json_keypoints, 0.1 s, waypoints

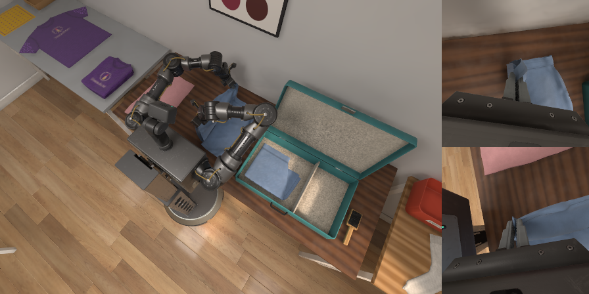R 294 50 243, -2 49 -87, 100 3 -1, 7. L 679 61 162, 33 -21 -92, -36 -93 8, 4. Base. Camera -83 -455 1261, 30 26 -92, 60 -80 -3
{"right": {"points": [296.2, -8.6, 347.5, 280.3, 50.0, 243.2, 307.5, 50.8, 242.9]}, "left": {"points": [640.2, 85.6, 272.7, 675.3, 49.8, 163.1, 683.7, 71.8, 161.1]}, "base": [0.0, 0.0, 0.000]}

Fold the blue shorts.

{"right": {"points": [300.0, 3.4, 347.6, 282.7, 61.3, 243.2, 308.0, 63.0, 243.0]}, "left": {"points": [642.3, 112.8, 273.2, 675.6, 75.7, 163.3, 685.3, 99.0, 161.3]}, "base": [-2.7, 0.1, -0.042]}
